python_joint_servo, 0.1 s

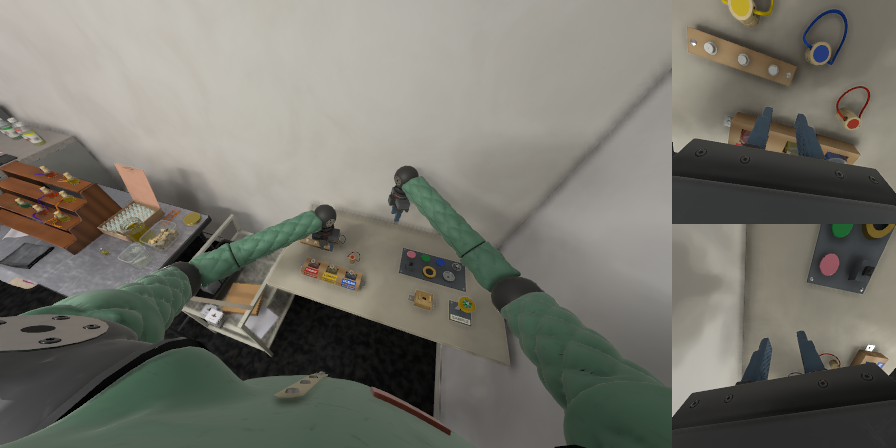R joints 45 19 -50 78 43 -97 -68, 865 -88 171, 0 0 -100, -95 -31 0, 36. L joints 29 35 -52 98 44 -90 45, 692 187 74, 0 0 -100, -1 -100 0, 32. Torso joints 945. Base. Camera 141 19 905, 64 15 -76, 22 -98 0
right.servo_j([0.783, 0.324, -0.865, 1.354, 0.753, -1.699, -1.186])
right.gripper.move(0.036)
left.servo_j([0.514, 0.607, -0.904, 1.707, 0.764, -1.578, 0.791])
left.gripper.move(0.032)
torso.move(0.945)
base.move(0.000, 0.000, 0.000)

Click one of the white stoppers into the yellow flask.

right.servo_j([0.782, 0.325, -0.865, 1.356, 0.753, -1.699, -1.186])
left.servo_j([0.547, 0.596, -0.901, 1.617, 0.777, -1.542, 0.730])
